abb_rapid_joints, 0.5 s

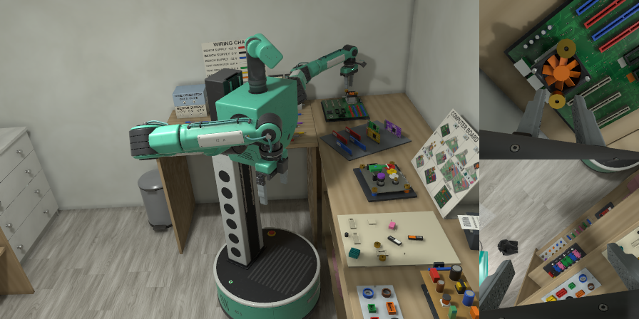R joints 14 115 4 119 121 -94 28, 382 -453 359, 0 0 -100, 0 100 0, 110. L joints 113 117 -94 54 71 -98 100, 67 955 126, -1 -1 -100, -27 -96 1, 32. Torso joints 601. Base. Camera 935 -1310 1085, -53 68 -51, 82 56 -11
T_ROB_R: MoveAbsJ [14.0,115.1,4.3,119.1,120.7,-93.9,28.1], vmax, fine, tool0;
T_ROB_R: g_MoveTo 110.0;
T_ROB_L: MoveAbsJ [113.5,116.7,-94.2,53.6,71.4,-97.6,100.4], vmax, fine, tool0;
T_ROB_L: g_MoveTo 31.9;
Set_torso [601.1];
Set_base [0.0,0.0,0.0];

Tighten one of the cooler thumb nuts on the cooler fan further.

T_ROB_L: MoveAbsJ [118.4,117.8,-94.0,52.5,66.9,-98.4,144.0], vmax, fine, tool0;
Set_base [-0.1,0.1,0.0];
